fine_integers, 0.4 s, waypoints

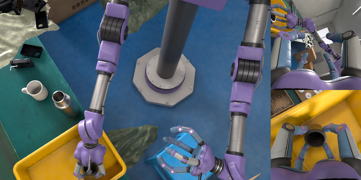R 900 -155 70, 53 7 -84, -29 -92 -26, 65, tips 0 -44 178, 43 0 178, 0 41 177, -42 0 178. L 714 129 303, -4 -99 12, 43 9 90, 100, tips 0 59 179, 60 0 179, 0 -60 179, -59 0 179. Camera 879 55 1289, -32 -11 -94, -34 94 0
89969,-15452,6990,-28100,5321,-7939,6500,0,-4353,17777,4324,26,17769,14,4107,17739,-4217,37,17763,71417,12903,30293,14299,2944,-3961,10021,0,5934,17855,6002,-9,17891,16,-6047,17908,-5947,-18,17891

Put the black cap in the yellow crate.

89911,-15356,6713,-28191,5483,-7979,5004,0,-1595,16443,198,-58,15541,145,316,15739,-222,-195,15617,71407,12902,30287,14300,2945,-3959,9986,0,5923,17864,6103,-9,17880,16,-6017,17903,-6014,-19,17883
